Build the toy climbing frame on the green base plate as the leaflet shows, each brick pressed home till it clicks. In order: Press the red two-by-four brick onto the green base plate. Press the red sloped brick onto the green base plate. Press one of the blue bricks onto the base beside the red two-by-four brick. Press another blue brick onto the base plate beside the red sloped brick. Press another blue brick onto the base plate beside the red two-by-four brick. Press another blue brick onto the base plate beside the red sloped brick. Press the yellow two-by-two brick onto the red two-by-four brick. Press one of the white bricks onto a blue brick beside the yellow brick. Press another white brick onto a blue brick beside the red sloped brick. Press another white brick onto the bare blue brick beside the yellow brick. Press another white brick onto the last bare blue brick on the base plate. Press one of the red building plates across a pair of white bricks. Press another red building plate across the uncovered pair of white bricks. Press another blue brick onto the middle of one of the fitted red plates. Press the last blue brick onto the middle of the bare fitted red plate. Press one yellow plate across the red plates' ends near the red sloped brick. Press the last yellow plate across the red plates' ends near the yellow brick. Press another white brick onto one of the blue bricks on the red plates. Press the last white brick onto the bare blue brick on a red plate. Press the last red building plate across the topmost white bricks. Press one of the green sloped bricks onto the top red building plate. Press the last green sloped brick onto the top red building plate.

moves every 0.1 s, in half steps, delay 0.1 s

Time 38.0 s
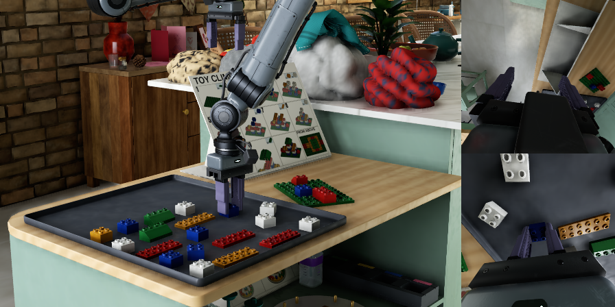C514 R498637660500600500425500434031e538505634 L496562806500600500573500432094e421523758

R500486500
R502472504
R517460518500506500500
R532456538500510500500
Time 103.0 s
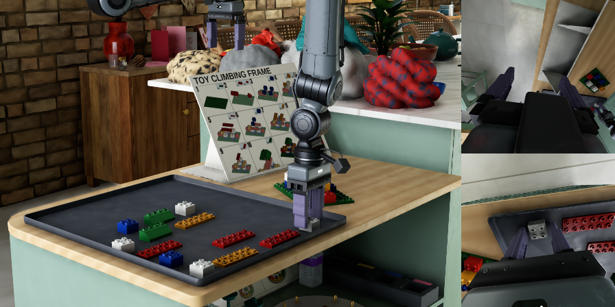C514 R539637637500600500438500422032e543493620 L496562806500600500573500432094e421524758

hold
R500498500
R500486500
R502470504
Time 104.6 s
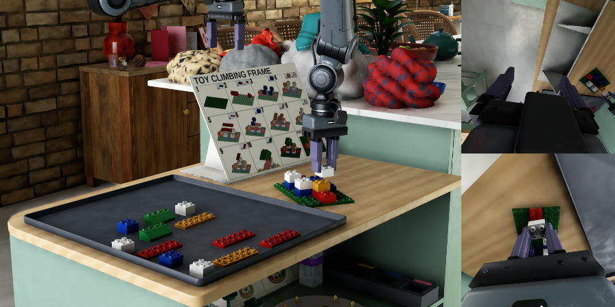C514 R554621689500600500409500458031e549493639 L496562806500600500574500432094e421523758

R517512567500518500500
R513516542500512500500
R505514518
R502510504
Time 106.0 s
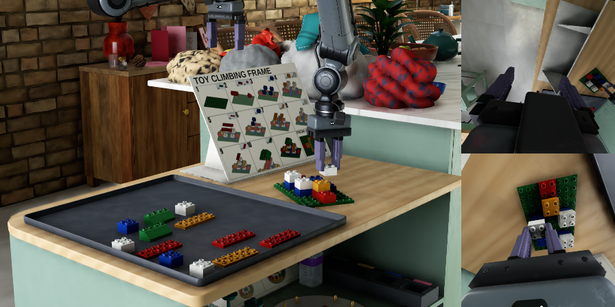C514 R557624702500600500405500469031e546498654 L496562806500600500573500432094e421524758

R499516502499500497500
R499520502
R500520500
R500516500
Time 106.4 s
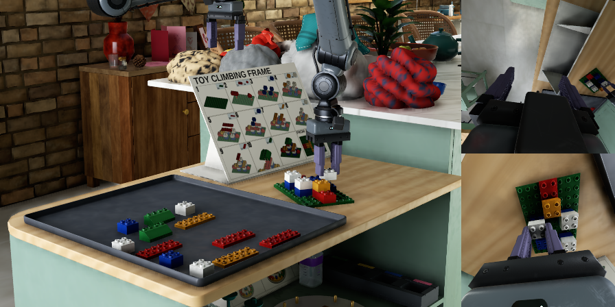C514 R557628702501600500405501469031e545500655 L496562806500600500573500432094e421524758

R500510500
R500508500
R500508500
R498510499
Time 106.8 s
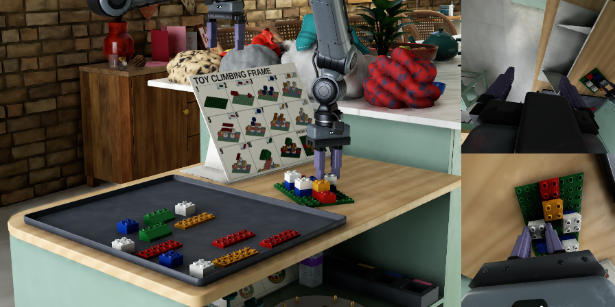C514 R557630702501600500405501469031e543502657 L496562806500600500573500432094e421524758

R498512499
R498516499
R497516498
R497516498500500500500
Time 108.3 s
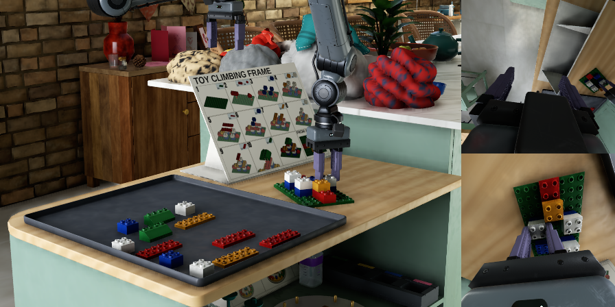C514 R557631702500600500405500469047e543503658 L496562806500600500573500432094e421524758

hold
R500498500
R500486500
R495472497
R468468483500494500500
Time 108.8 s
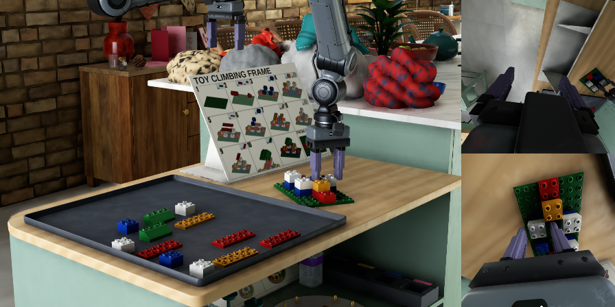C514 R557629702500600500405500469049e544501655 L496562806500600500574500432094e421524758

R435472471500488500500
R415482462500484500500e511482452
R409488460499482502500
R410492461499482502500
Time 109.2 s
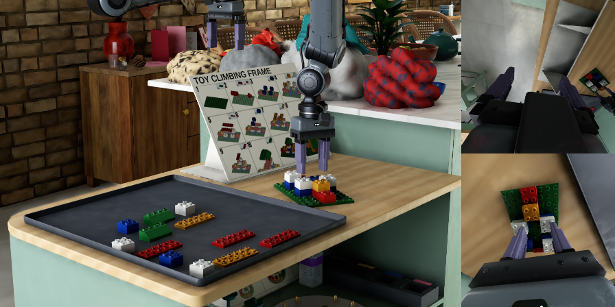C514 R542624695501600500409501459049e547497645 L496562806500600500573500432094e421524758

R410496459500482500500
R407498459502482501500
R409500460502482501500
R409502460500482500500e490508486
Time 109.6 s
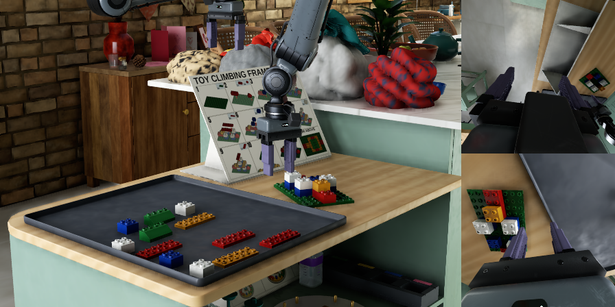C514 R524623687500600500414500449049e546498639 L496562806500600500573500432094e421524758

R409504460500482500500e488512492
R409504460500482500500e486518493
R410506459500484500500e483522493
R409508460500484500500e478524497
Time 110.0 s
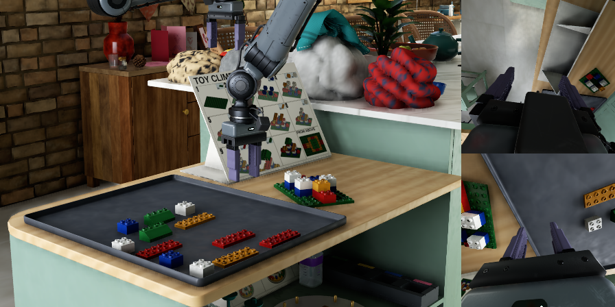C514 R504623678500600500422500437049e543500636 L496562806500600500574500432094e421523758

R409510460500482500500e474528502
R410516461500482500500e474532507
R415520462499482502500e471536512
R435524471500486500500
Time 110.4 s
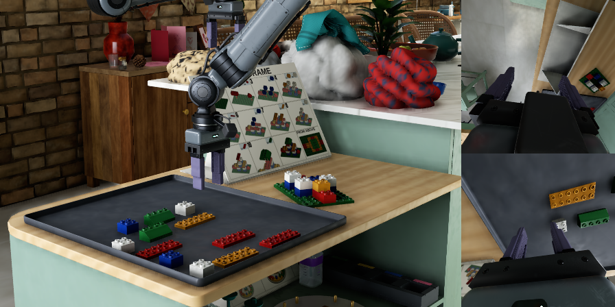C514 R481626668500600500433500426049e536509637 L496562806500600500573500432094e421524758

R459526482500490500500
R480520491
hold
R500502500
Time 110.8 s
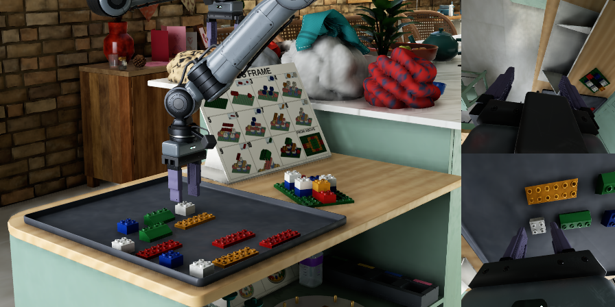C514 R473631664500600500438500422049e532513639 L496562806500600500573500432094e421524758

hold
R500500500
hold
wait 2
R500506500
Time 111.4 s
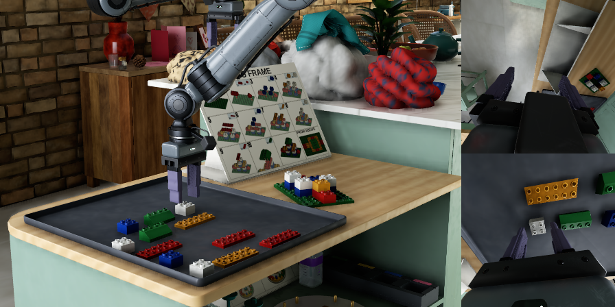C514 R473631664500600500437500422049e532513639 L496562806500600500573500432094e421524758

R499514502
R499520502500502500500
R499524502
R502520501
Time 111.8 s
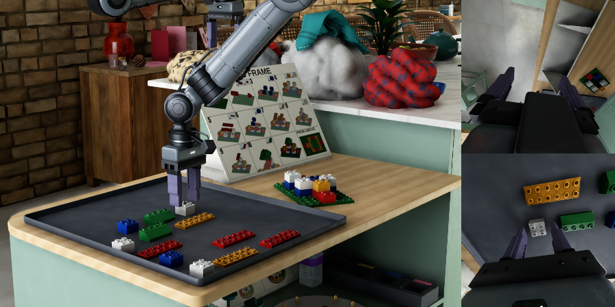C514 R473634665500600500437500423049e530515640 L496562806500600500573500432094e421524758

R500512500
R500506500
hold
hold
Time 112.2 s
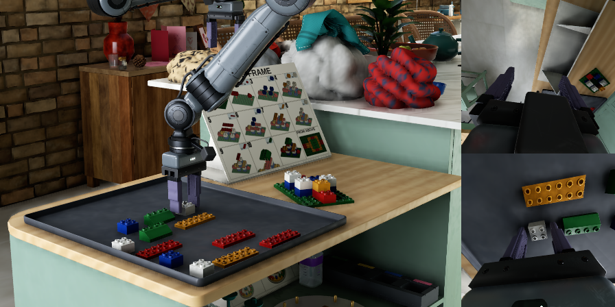C514 R473637665500600500437500423049e529515641 L496562806500600500573500432094e421524758

hold
hold
hold
R501500498
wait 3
R500500500500500500472
hold
hold
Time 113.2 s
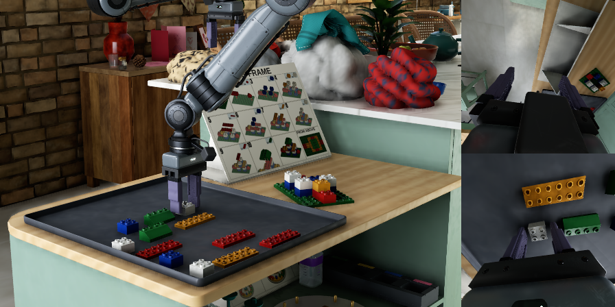C514 R473637664500600500437500423048e529515640 L496562806500600500573500432094e421524758

hold
hold
hold
R500490500
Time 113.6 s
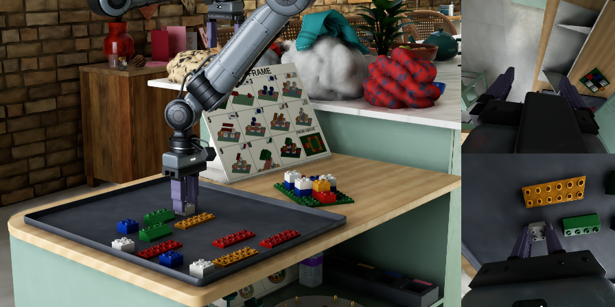C514 R473637664500600500437500423031e529515640 L496562806500600500573500432094e421524758

R500474500
R513462509500502500500
R539454524500508500500e534466489
R564456541500514500500e537462491
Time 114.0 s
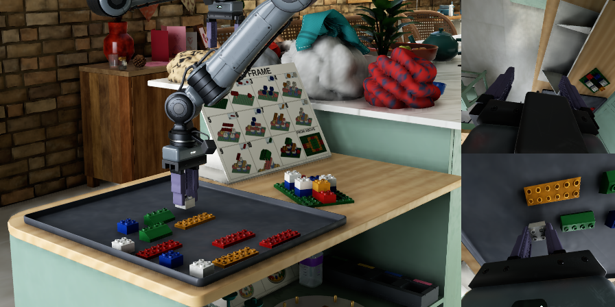C514 R475631666500600500436500424031e534511638 L496562806500600500573500432094e421523758

R581468552500516500500e533466494
R585480557500518500500e526472501
R587486556500518500500e522476507
R589488558500518500500e521480512
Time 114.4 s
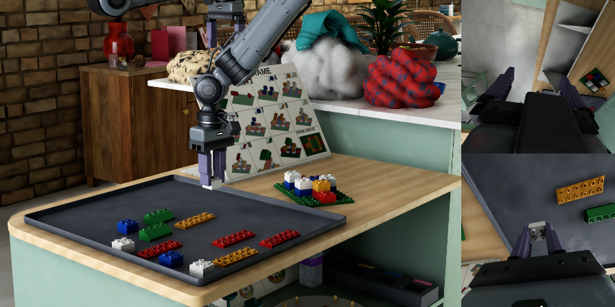C514 R493624677500600500426500433031e540504638 L496562806500600500573500432094e421523758

R589490558500518500500e518484517
R588492559500518500500e514486522
R588492559500518500500e514488526
R589494558500518500500
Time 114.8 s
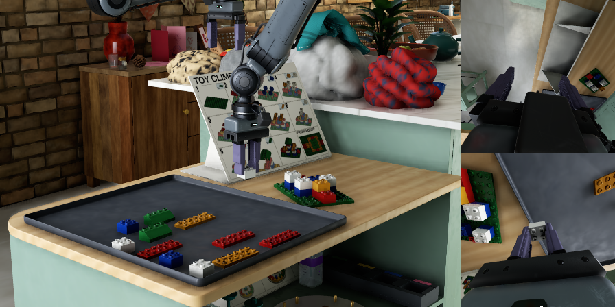C514 R513622690500600500417500444031e544501643 L496562806500600500573500432094e421523758

R589496558500518500500
R589496558500518500500
R588498559500518500500
R589500558499518497500
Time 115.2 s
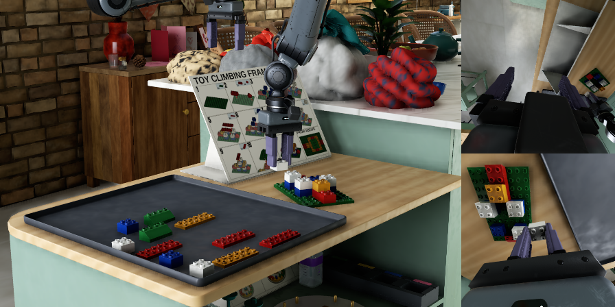C514 R533621703499600500410500456031e545500651 L496562806500600500573500432094e421524758

R586504555499518497500e497500558
R571508548500514500500
R551514535500510500500
R528516516
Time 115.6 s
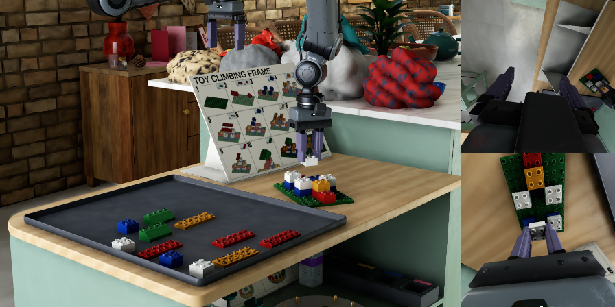C514 R550622715500600500406500467031e543501663 L496562806500600500574500432094e421523758

R511512505501502498500
R503506499
hold
hold
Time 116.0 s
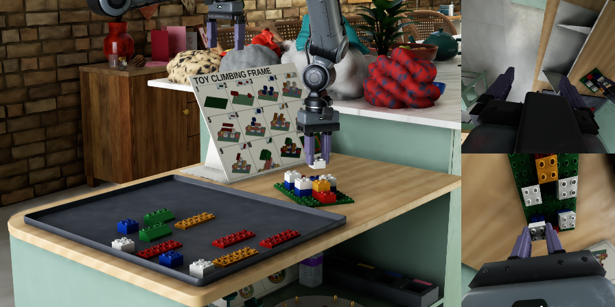C514 R553624716500600500405500469031e542502664 L496562806500600500573500432094e421523758

hold
R500500500
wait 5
R500508500
R500518500
R498522499499500502500
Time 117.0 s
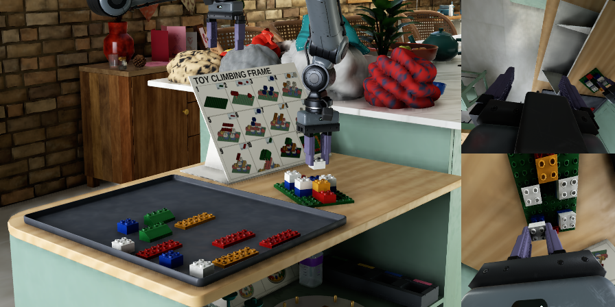C514 R553626716500600500405500469031e541503665 L496562806500600500573500432094e421523758

R498520499
R500516500
R500512500
R502508501
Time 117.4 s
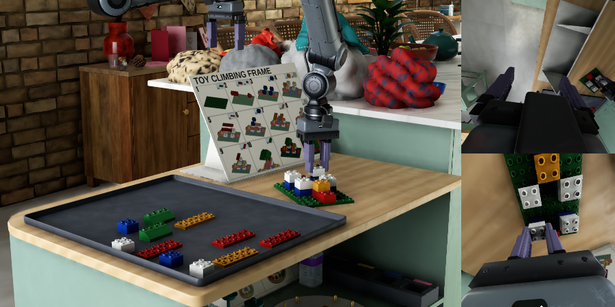C514 R552629716499600500405499469031e539505668 L496562806500600500573500432094e421523758

R502508501
R500510500
R497512498
R497516498
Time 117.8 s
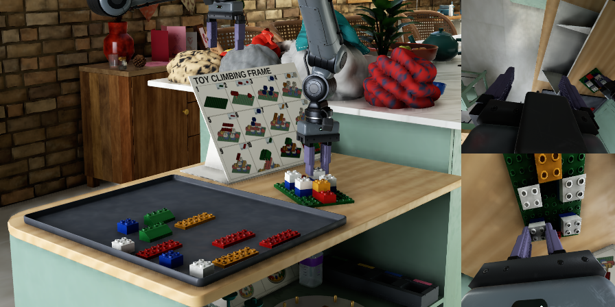C514 R553631716499600500405499469031e538506669 L496562806500600500573500432094e421523758

R497518498
hold
hold
R497510498
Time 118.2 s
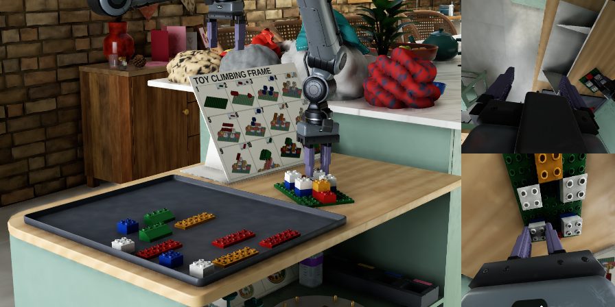C514 R552632716499600499405499469031e537506670 L496562806500600500573500432094e421523758

R498504499
R498502499
hold
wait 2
R498502499500500500518
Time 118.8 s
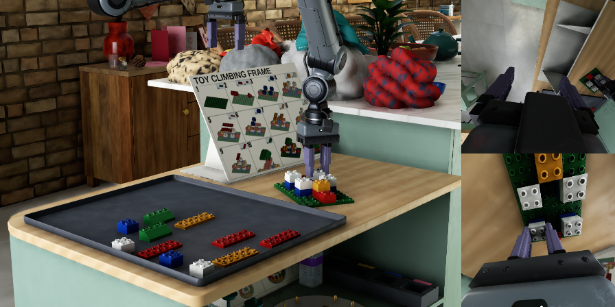C514 R552632716500600500405500469031e537506669 L496562806500600500573500432094e421523758

hold
hold
hold
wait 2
R502490501
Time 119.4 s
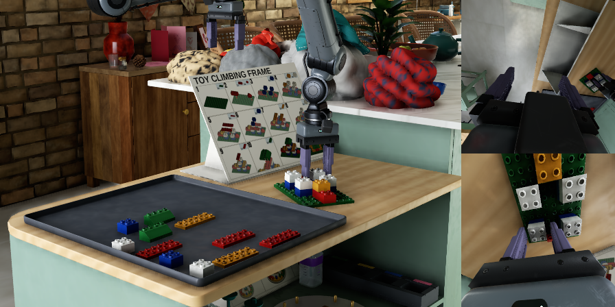C514 R552632716500600500405499469049e537506669 L496562806500600500573500432094e421523758

R500474500
R492468480501506498500
R472470445501516498500
R455476417500524500500e526480404
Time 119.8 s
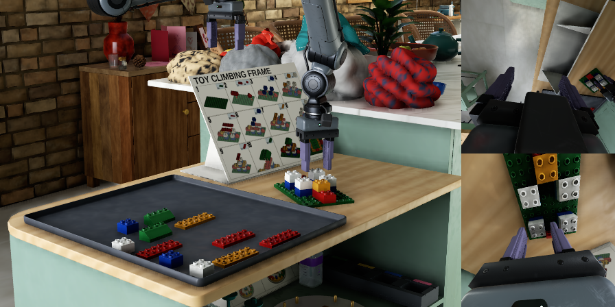C514 R551626713500600500404500472049e542503658 L496562806500600500574500432094e421523758

R451484409500528500500
R451492409500530500500
R450496406499530502500
R450496406501528503500
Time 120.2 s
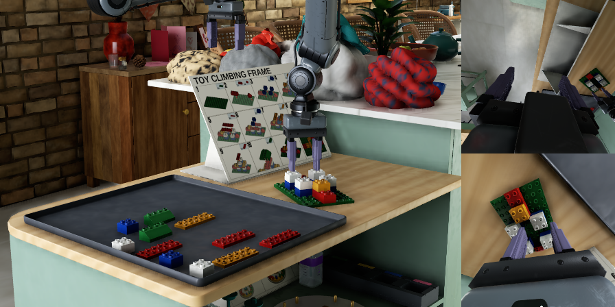C514 R540623692501600500400501494049e544499638 L496562806500600500574500432094e421523758

R449498408502528501500
R447500407500530500500e493478432
R449500408500530500500
R452502407500528500500
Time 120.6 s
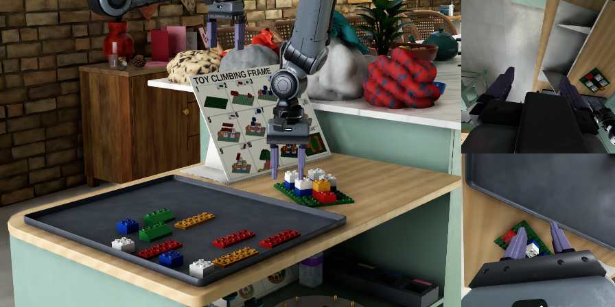C514 R528623672500600500401500517049e542495622 L496562806500600500573500432094e421523758

R449504403500528500500
R448504405500530500500
R449506408500530500500
R451508409502528501500
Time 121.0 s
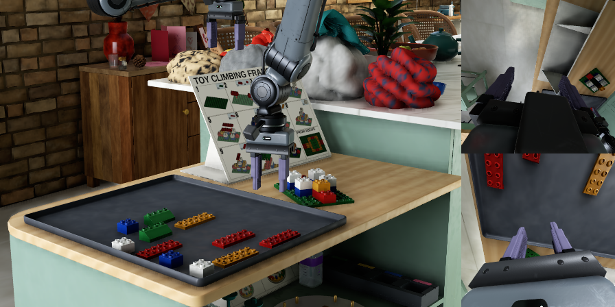C514 R518623653500600500407500536049e539491612 L496562806500600500573500432094e421523758

R452508407502528501500e485488468
R450510406500528500500
R451516409500528500500
R455522419500526500500
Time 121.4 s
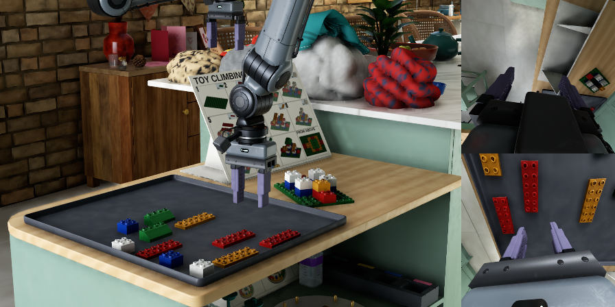C514 R507625632500600500417500556049e535489604 L496562806500600500573500432094e421524758

R469526443500520500500
R482524469500512500500
R493514488
hold
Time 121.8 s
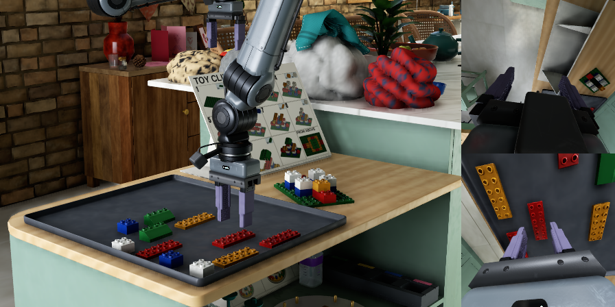C514 R500631618500600500427500568049e530492601 L496562806500600500573500432094e421524758

R500502500
hold
hold
hold
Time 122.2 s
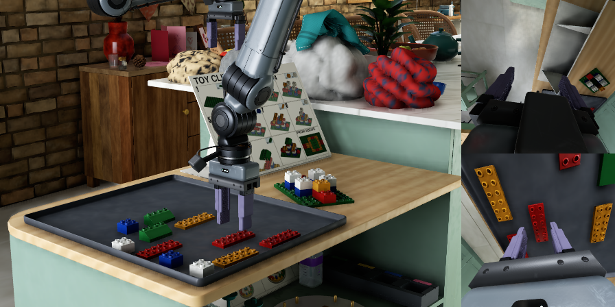C514 R500631618500600500427500568049e530492601 L496562806500600500573500432094e421524758

R499508502
R498518503
R498528503500502500500
R500532500
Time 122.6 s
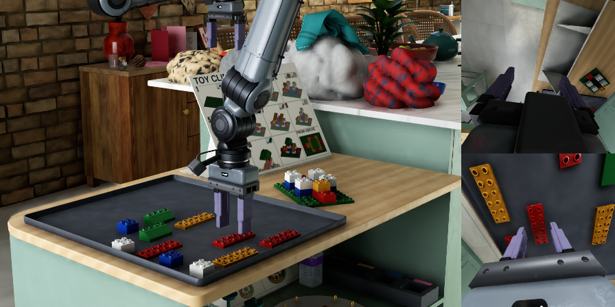C514 R500635619500600500427500568049e529496603 L496562806500600500574500432094e421524758

R500526500
R500516500
R502508501
hold
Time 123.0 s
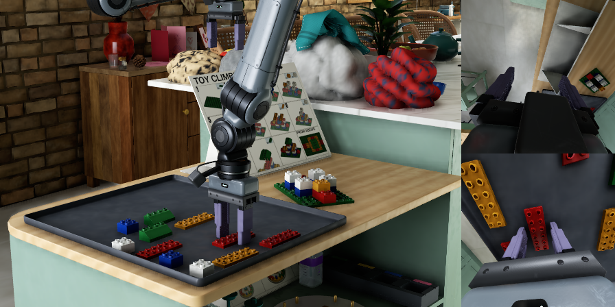C514 R500639619500600500427500569049e527499604 L496562806500600500573500432094e421524758

R500500500
hold
R501500498500500500472
hold
R500500500
hold
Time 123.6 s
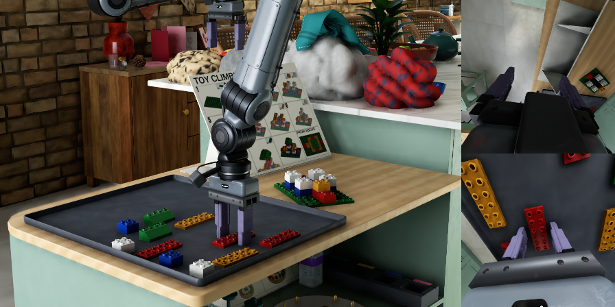C514 R500639619500600500427500569049e527499604 L496562806500600500573500432094e421524758

hold
hold
R500498500
R500484500
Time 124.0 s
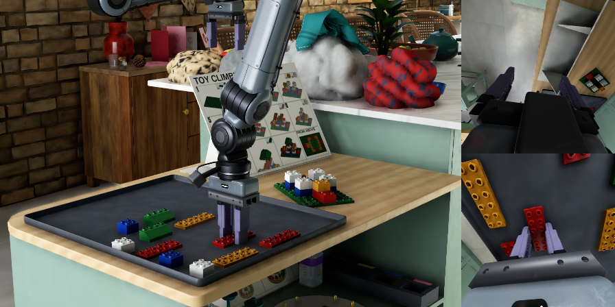C514 R500639619500600500427500569031e527499604 L496562806500600500573500432094e421524758

R502468504500498500500
R514454526500490500500e528466497
R526450554500480500500e534464506
R537460578500472500500e532474514
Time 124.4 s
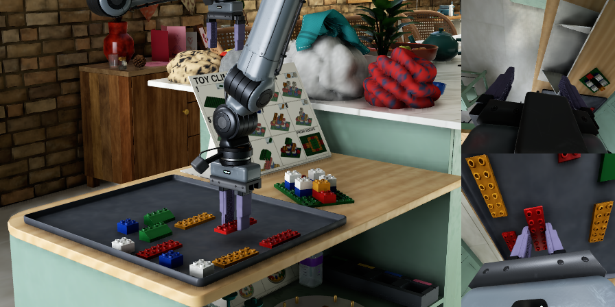C514 R503630625500600500422500563031e532492603 L496562806500600500573500432094e421523758

R542474588500466500500e528490523
R544482595500466500500
R544486595500466500500
R544490595500466500500
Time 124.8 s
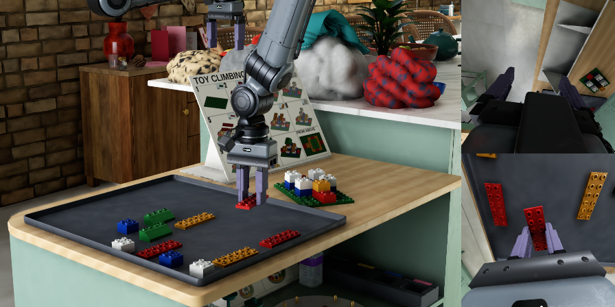C514 R512625645500600500408500540031e538491609 L496562806500600500573500432094e421524758

R544490595500466500500
R544492595499466502500
R546494596499466502500e519518558
R546494596500466500500e518516563
